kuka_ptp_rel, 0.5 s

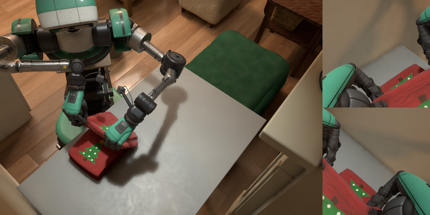R joints 137 25 -99 117 76 -94 127, 501 -8 950, 18 16 -97, 83 -55 6, 1, tips 13 38 124, 22 51 126, 3 56 126, -12 44 120, -28 49 110. L joints 99 41 -62 84 103 -72 -14, 609 84 953, -9 -21 -97, -54 83 -13, 2, tips 19 -36 124, 22 -53 126, 6 -52 126, -12 -48 122, -28 -49 109. Torso joints 126. Base. Camera 1144 99 1952, -54 17 -83, 23 97 5

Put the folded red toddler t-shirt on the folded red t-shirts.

R: PTP_REL {A1 -1.48, A2 2.35, A3 -4.04, A4 -0.16, A5 -2.85, A6 2.62, A7 0.78}
R: GRIP(0.0)
L: PTP_REL {A1 0.41, A2 -5.14, A3 -3.50, A4 -5.80, A5 -1.36, A6 1.95, A7 -0.62}
L: GRIP(0.0)
